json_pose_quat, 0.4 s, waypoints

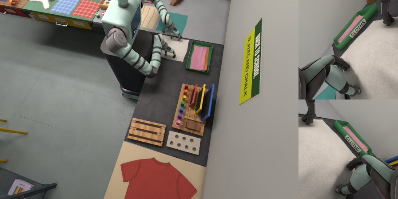R 349 40 12, 1 0 -100, 100 -2 1, 56, tips 12 5 104, 18 73 106, 3 74 105. L 352 235 12, 1 0 -100, -100 1 -1, 56, tips 12 -5 104, 17 -73 105, 3 -73 105. Base. Camera 467 -766 1049, -16 32 -93, 96 29 -6
{"right": {"position": [0.349, 0.040, 0.012], "rotation": [0.002, 0.714, 0.700, 0.006], "gripper": 0.056, "thumb": [0.012, 0.005, 0.104], "index": [0.018, 0.073, 0.106], "middle": [0.003, 0.074, 0.105]}, "left": {"position": [0.352, 0.235, 0.012], "rotation": [0.003, -0.702, 0.712, -0.006], "gripper": 0.056, "thumb": [0.012, -0.005, 0.104], "index": [0.017, -0.073, 0.105], "middle": [0.003, -0.073, 0.105]}, "base": [0.000, 0.000, 0.000]}

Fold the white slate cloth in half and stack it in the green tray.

{"right": {"position": [0.348, 0.041, 0.009], "rotation": [0.002, 0.714, 0.700, 0.005], "gripper": 0.038, "thumb": [0.012, 0.016, 0.104], "index": [0.018, 0.064, 0.105], "middle": [0.003, 0.064, 0.105]}, "left": {"position": [0.351, 0.235, 0.009], "rotation": [0.002, -0.702, 0.712, -0.005], "gripper": 0.038, "thumb": [0.013, -0.015, 0.104], "index": [0.017, -0.062, 0.105], "middle": [0.003, -0.063, 0.105]}}
